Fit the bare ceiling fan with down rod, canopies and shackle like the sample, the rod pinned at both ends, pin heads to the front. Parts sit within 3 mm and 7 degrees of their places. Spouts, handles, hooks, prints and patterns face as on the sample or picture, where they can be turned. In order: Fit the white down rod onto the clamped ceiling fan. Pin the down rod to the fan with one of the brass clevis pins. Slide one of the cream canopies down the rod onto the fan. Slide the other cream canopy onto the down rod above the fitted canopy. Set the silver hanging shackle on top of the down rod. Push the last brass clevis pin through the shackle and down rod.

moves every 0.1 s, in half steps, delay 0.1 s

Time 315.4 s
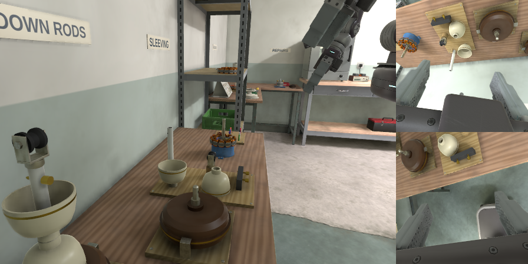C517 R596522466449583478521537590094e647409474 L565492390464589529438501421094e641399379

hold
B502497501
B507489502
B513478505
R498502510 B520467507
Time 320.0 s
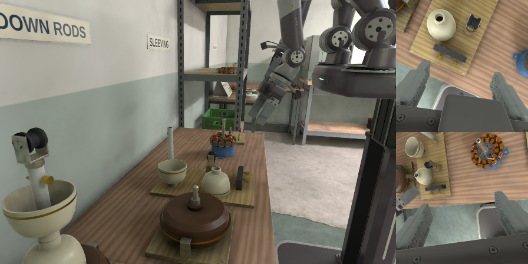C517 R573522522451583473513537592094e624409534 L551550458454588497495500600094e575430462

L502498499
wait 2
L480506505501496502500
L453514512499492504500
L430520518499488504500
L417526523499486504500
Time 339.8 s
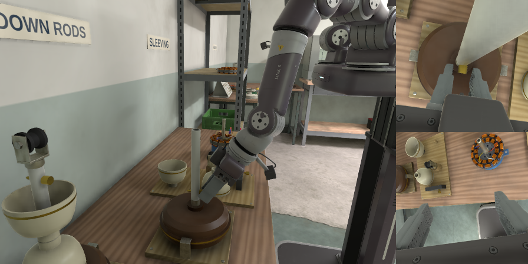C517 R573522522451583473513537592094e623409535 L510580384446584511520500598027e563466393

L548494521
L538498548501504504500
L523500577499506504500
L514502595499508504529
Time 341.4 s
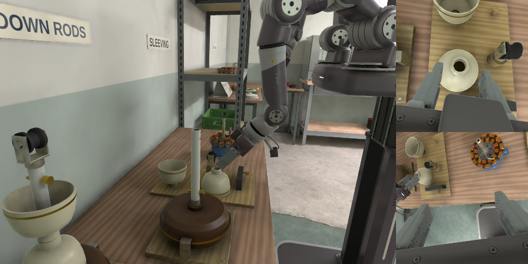C517 R573522522451583473513537592094e623409534 L523581437440577521533500594056e555467424

hold
L489512504499500503500
L477524506499500504500
L475528507
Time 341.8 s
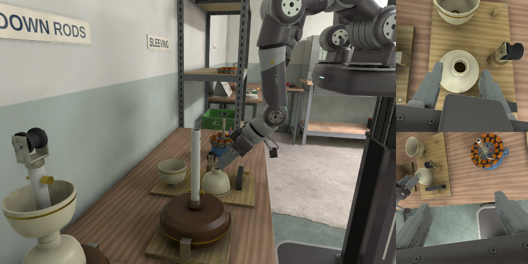C517 R573522522451583473513537592094e623409535 L521583437439576521533500594056e555471425

L479524507501500502500
L489512504
L499502503
L503498501
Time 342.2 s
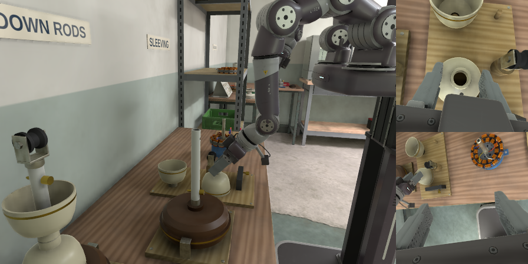C517 R573522522451583473513537592094e623409535 L517587438438575522533500594056e554474426

L503498501500500500470
hold
hold
hold
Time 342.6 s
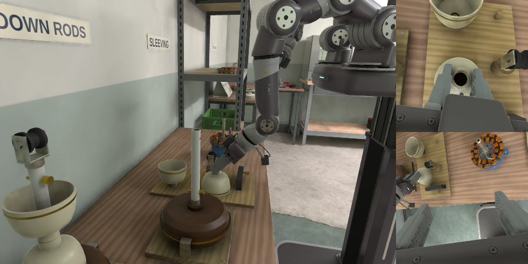C517 R573522522451583473513537592094e623409535 L517587438438575522533500594031e554474426

hold
L502498499500500500495
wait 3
L503478501
L503458501
L501452502
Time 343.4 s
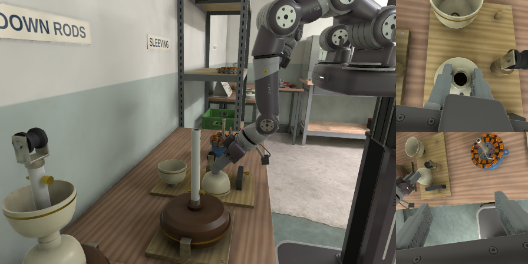C517 R573522522451583473513537592094e623409534 L517585438438576521533500594031e554470426

L503454501
L502442499
L501428496
L499422485500498500500
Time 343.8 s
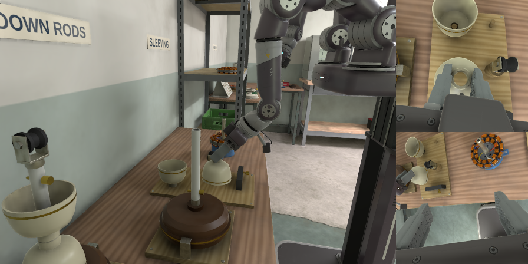C517 R573522522451583473513537592094e623409535 L517573438438576521533501594031e557458426

L500420470501496502500
L500420453501494502500
L498418439500494500500
L498418433500492500500
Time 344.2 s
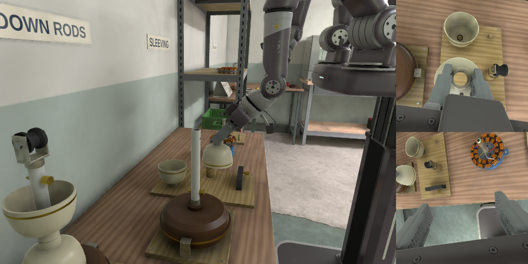C517 R573522522451583473513537592094e623409535 L517557431437575520530500595031e564442421

L499416432500492500500
L498416433500492500500
L498418433500492500500
L499430443500492500500
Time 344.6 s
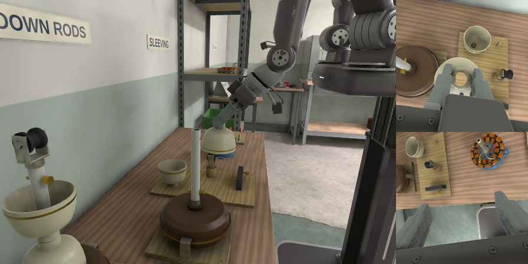C517 R573522522451583473513537592094e622409535 L516539416436576516525500597031e574428415

L500446458500494500500
L500470477
L499488492
hold
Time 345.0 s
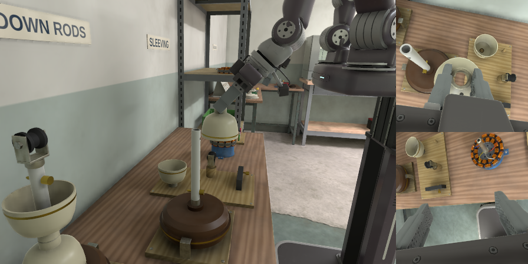C517 R573522522451583473513537592094e623409535 L516530408436576514522500598031e578423414

hold
L497472492501500502500
L490446482
L484436474499500503500
